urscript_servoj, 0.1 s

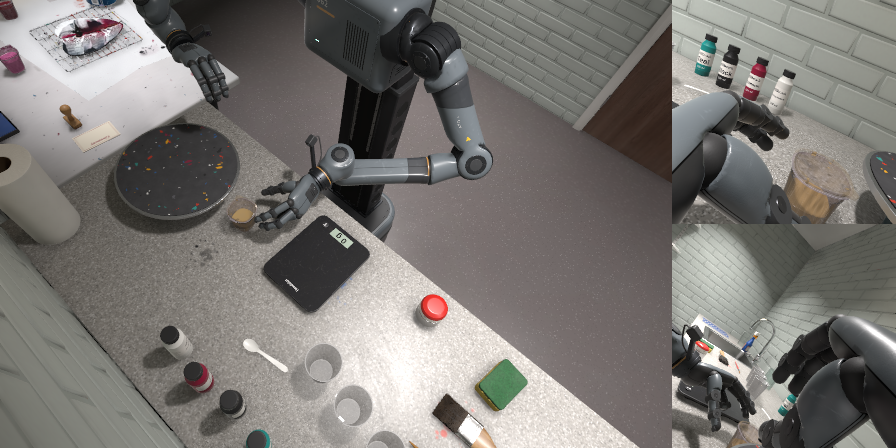R joints 112 97 -124 120 -156 -43 -115, 440 -112 208, 14 69 -71, 15 69 71, 36, tips 16 21 124, 26 73 125, 6 73 124, -15 74 121. L joints -6 47 -41 120 -50 -42 151, 523 128 66, 67 -61 -43, -73 -65 -21, 87, tips 17 5 124, 28 -98 125, 6 -99 125, -13 -40 66. Torso joints 700. Camera 878 575 928, -44 -29 -85, -67 74 9
servoj([1.9498, 1.6926, -2.1562, 2.1016, -2.7176, -0.7564, -2.0002]) # right
rq_move(160) # right
set_thumb([0.016, 0.021, 0.124]) # right
set_index([0.026, 0.073, 0.125]) # right
set_middle([0.006, 0.073, 0.124]) # right
set_ring([-0.015, 0.074, 0.121]) # right
servoj([-0.0961, 0.8119, -0.7087, 2.0995, -0.8689, -0.7336, 2.6315]) # left
rq_move(23) # left
set_thumb([0.017, 0.005, 0.124]) # left
set_index([0.028, -0.098, 0.125]) # left
set_middle([0.006, -0.099, 0.125]) # left
set_ring([-0.013, -0.040, 0.066]) # left
set_torso([0.700])

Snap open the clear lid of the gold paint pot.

set_thumb([0.017, 0.021, 0.123]) # right
set_index([0.026, 0.072, 0.125]) # right
set_ring([-0.015, 0.073, 0.121]) # right
servoj([-0.1053, 0.8242, -0.6910, 2.0969, -0.8678, -0.6906, 2.6489]) # left
rq_move(24) # left
set_middle([0.006, -0.098, 0.125]) # left
set_ring([-0.014, -0.040, 0.067]) # left
